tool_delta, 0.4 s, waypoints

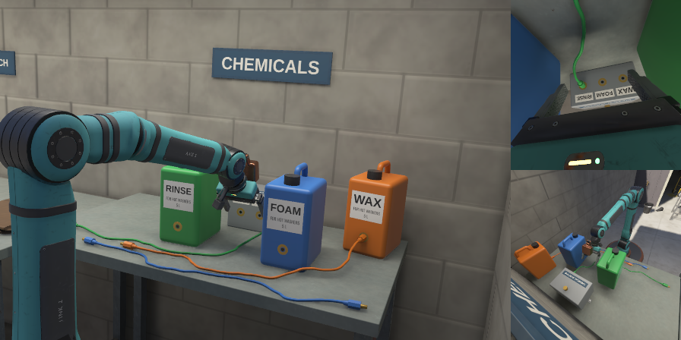R -7 404 1387, 25 76 59, -93 1 38, 110. Camera 520, 1 20 98, 100 -6 0

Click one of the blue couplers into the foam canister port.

R540489546498500499500
